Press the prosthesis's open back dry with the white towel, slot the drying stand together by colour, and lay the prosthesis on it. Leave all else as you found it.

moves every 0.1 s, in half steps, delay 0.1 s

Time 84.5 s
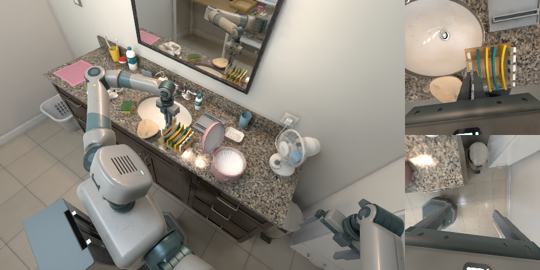C553 R628686280500600500568500426128e575612213 L475718436500600500582500442007e390656444

L592460546502558496500e589472514
L615486557502572496500e609480517
L627496562502578494500e615486515
L629500564504580494500e621494513
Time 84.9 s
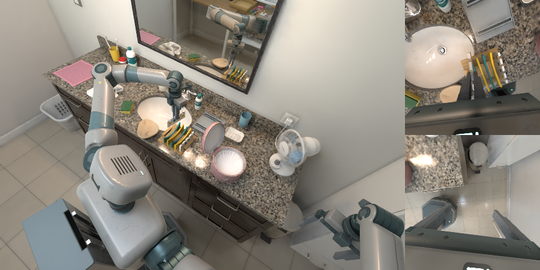C553 R628686280500600500568500426128e575612213 L491713444501600499557498418007e405652447

L629500564504582494500e623500508
L629500564504582494500e626506504
L629502564504582492500e626508498
L629502564504580492500e630510492
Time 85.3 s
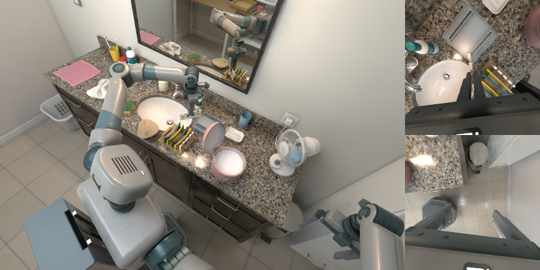C553 R628686280500600500568500427128e575612213 L512713454504600498515498401007e425652447

L627502564504580492500e633512486
L627500564504582494500
L625504562504580494500
L607516553504570494500
